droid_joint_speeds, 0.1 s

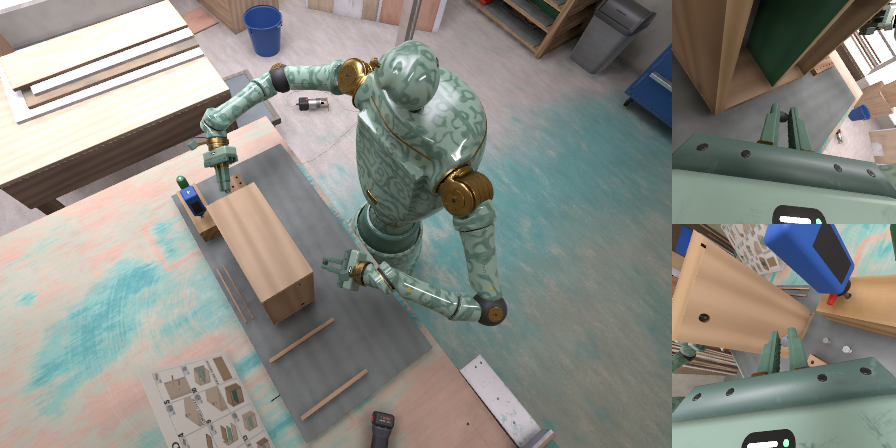R joints 49 58 -41 88 137 -65 -6, 562 -257 177, 35 82 -45, 58 -57 -58, 12. L joints 25 57 -33 131 83 -51 24, 424 130 150, 40 -75 -53, -70 -62 36, 13. Torso joints 312. Base. Camera 647 444 1183, -28 -35 -89, -83 56 4

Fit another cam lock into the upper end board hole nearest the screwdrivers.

[-0.24, -0.39, 0.42, -0.31, 0.73, -0.47, -0.99, 1.00, -0.66, -0.47, 1.15, -0.83, 2.59, -0.70, -2.73, 1.00, 0.005, 0.000, 0.000, 0.00]
